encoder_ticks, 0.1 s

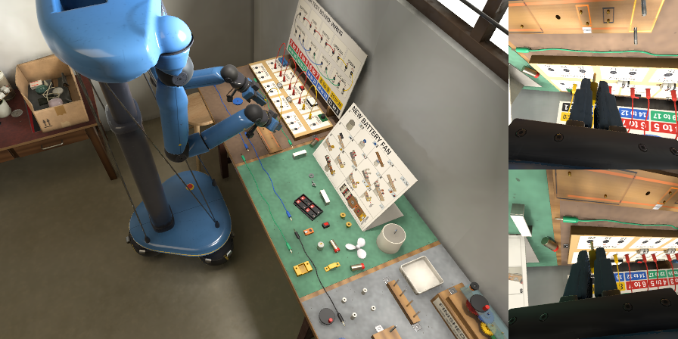R joints -2 -13 121 13 -70 -20, 479 -152 121, 60 24 -77, -37 93 0, 10. L joints -32 -7 115 -11 -70 17, 478 17 120, 62 -17 -77, 26 96 0, 10. Torso joints 729. Base. Camera -54 -1194 1339, 23 56 -80, 93 -37 0
2024,1895,3430,2201,1249,1819,10,1685,1968,3361,1920,1251,2239,10,729,0,0,2048

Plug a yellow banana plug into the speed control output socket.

2024,1910,3415,2200,1248,1820,0,1683,1974,3353,1919,1252,2241,0,729,0,0,2048
